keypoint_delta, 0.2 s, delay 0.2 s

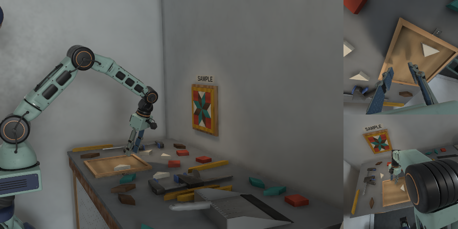R -198 402 1646, -33 93 17, -46 0 -89, 51. Base. Camera 472, 0 14 99, 100 3 0

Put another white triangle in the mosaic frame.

R509496596498510472559512456 B500500500
